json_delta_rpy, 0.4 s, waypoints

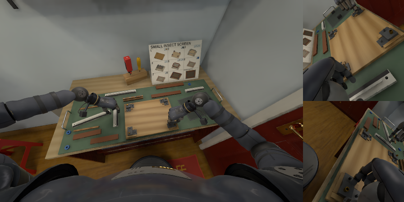R 375 -136 862, -2 0 -100, -16 99 0, 14, tips 15 26 124, 15 67 125, 7 45 63, -10 43 56, -22 41 51. L 438 243 875, 0 0 -100, -19 98 0, 21, tips 15 -22 124, 15 -72 125, 6 -43 74, -10 -40 66, -22 -39 59. Base. Head 0 55. Camera 122 0 1456, 57 0 -82, 0 -100 0

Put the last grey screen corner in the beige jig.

{"right": {"position": {"x": 0.0, "y": 0.0, "z": -0.2}, "rotation": {"roll": 0.1, "pitch": -0.1, "yaw": 0.0}, "grip": 0.16, "thumb": {"thumb_x": -0.1, "thumb_y": -1.6, "thumb_z": 0.0}, "index": {"index_x": -0.1, "index_y": 1.8, "index_z": 0.1}, "middle": {"middle_x": 0.0, "middle_y": 0.0, "middle_z": -0.1}, "ring": {"ring_x": -0.1, "ring_y": 0.2, "ring_z": -0.3}, "little": {"little_x": 0.5, "little_y": -0.2, "little_z": 0.6}}, "left": {"position": {"x": -0.2, "y": -0.3, "z": 0.5}, "rotation": {"roll": 0.3, "pitch": -0.3, "yaw": 0.0}, "grip": 0.25, "thumb": {"thumb_x": 0.0, "thumb_y": 1.1, "thumb_z": 0.0}, "index": {"index_x": 0.0, "index_y": -2.0, "index_z": 0.0}, "middle": {"middle_x": -0.1, "middle_y": -0.3, "middle_z": -0.7}, "ring": {"ring_x": -0.1, "ring_y": -0.1, "ring_z": -0.8}, "little": {"little_x": 0.7, "little_y": -0.5, "little_z": 0.1}}, "base": {"forward": 0.0, "left": 0.0, "turn_left": 0.1}}
